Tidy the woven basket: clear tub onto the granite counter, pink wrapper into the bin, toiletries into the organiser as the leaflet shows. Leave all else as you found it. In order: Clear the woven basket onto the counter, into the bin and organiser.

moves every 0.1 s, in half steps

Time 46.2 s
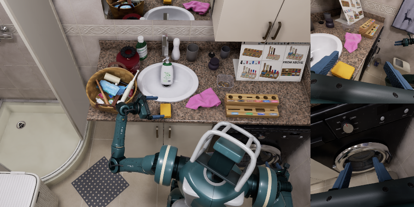C557 R666886390510561579599499489051e648842274 L503816446588538527528504404110e446845375

R454426572500486500500
R457428573498486501500
R458428574498484501500
R457428575500484500500
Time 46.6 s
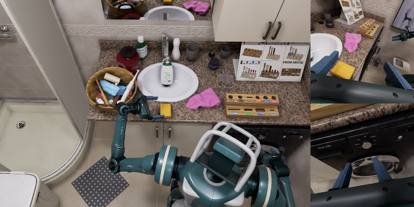C557 R656870406501561579600500499051e658850289 L503816446588538527528504404110e446845375

R454428572500486500500e563510603
R452426569500486500500
R450422563500486500500e557490612
R450420556500488500500e547486615
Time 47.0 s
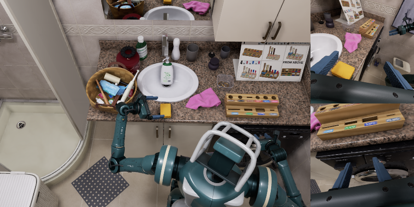C557 R646854422493562579600499509051e670850313 L503816446588538527528504404110e446845375

R450416550e528490622
R452412546500500500500e506496631
R453410541500504500500
R453406533500506500500
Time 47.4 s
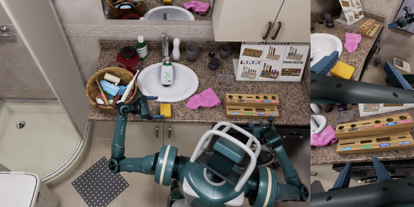C557 R635835432493562578600499510051e673848341 L503816446588538527528504404110e446845375

R452404526500508500500
R451404522500508500500e493434626
R451402522500508500500e507400612
R454402525500508500500e507384598
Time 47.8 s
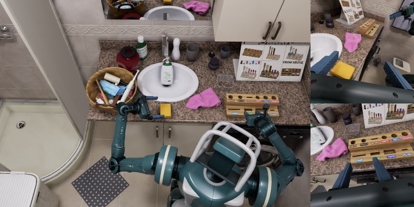C557 R624815437498562578600499503051e671834368 L503816446588538527528504404110e446845375

R465424519501506502500e496408568
R482462509e499454528
hold
hold
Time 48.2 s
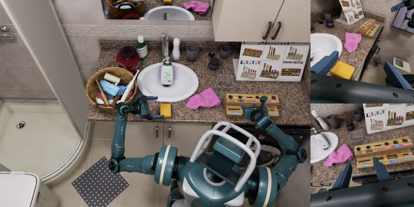C557 R619805439500562579600500500051e671822377 L503816446588538527528504404110e447845375

hold
R500496500 L500496500
R500484500e500484500 L500486500e500486500
R500468500e500468500 L500470500e502470499
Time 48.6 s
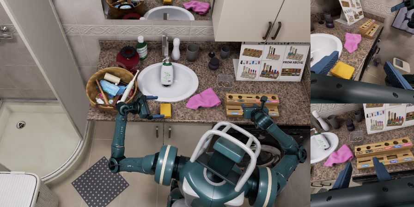C557 R620803439499562579600500501051e671821377 L503814446588538527528504404110e446844375

R500456500e498456501 L500456500e500456500
R500448500e498452504 L500448500e498452504
R500448500e498450504 L500448500e498452504
R500456500e500454503 L500454500e498456501
